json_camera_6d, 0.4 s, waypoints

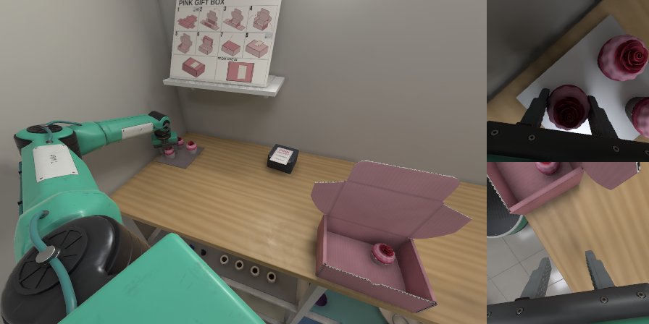R 558 235 360, -10 70 71, 62 -51 60, 51. L -381 -49 930, -10 60 79, 94 -21 27, 53. Base. Head 39 38. Camera 572, 0 -78 -62
{"right": {"position": [0.558, 0.235, 0.360], "rotation": [-0.778, -0.499, 0.382, 0.620, -0.509, 0.597], "gripper": 0.051}, "left": {"position": [-0.381, -0.049, 0.930], "rotation": [-0.328, -0.770, 0.546, 0.940, -0.207, 0.272], "gripper": 0.053}, "base": [0.000, 0.000, 0.000], "head": [0.688, 0.671]}

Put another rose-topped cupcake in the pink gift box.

{"right": {"position": [0.558, 0.235, 0.360], "rotation": [-0.778, -0.499, 0.382, 0.620, -0.509, 0.598], "gripper": 0.051}, "left": {"position": [-0.378, -0.050, 0.923], "rotation": [-0.321, -0.771, 0.550, 0.943, -0.202, 0.266], "gripper": 0.049}, "base": [0.000, 0.000, 0.000], "head": [0.686, 0.672]}
